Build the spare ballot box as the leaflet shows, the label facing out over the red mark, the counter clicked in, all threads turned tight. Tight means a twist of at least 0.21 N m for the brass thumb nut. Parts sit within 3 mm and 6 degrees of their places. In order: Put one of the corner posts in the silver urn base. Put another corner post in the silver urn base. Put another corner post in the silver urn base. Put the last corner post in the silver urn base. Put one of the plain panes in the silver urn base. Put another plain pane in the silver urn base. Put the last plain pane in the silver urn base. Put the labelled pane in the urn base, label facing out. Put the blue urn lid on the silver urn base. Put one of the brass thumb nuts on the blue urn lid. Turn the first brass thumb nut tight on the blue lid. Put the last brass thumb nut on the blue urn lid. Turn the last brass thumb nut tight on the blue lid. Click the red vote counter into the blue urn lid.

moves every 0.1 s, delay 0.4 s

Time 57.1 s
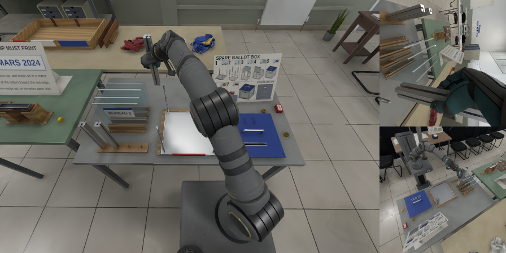C556 R459609402499579562400499500020t513522604i519555606m504555605e513567302 E500556

hold
R501499500
hold
R501500500
R501502499499499500500
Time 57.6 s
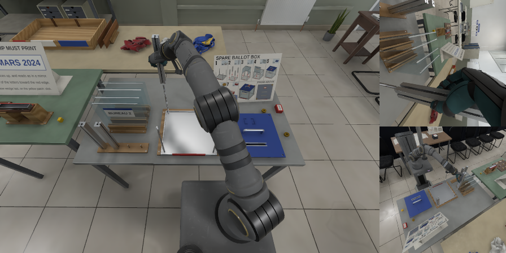C556 R464612408499578562400498501020t513522604i519555606m504555605e514570306 E500556

R501505498
R501507499
R501507499499500500500
R501506499
R501504499
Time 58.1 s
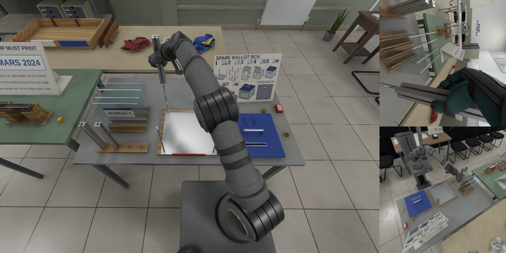C556 R464612408499578562400498500020t513522604i519555606m504555605e514571306 E500556

R501502500
R501501500
R501502500
R501504499
R501506500
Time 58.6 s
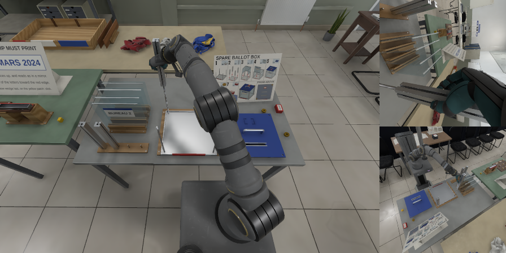C556 R464616407499579561400499500020t513522604i519555606m504555605e514571307 E500556

R501507500
hold
hold
hold
hold
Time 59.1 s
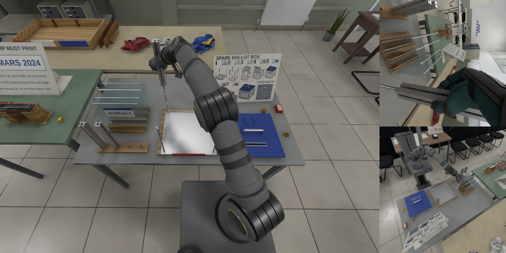C556 R463616408498579561400498500020t512522604i519555606m504556605e514571307 E500556

hold
hold
R502497499
hold
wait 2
R501510499
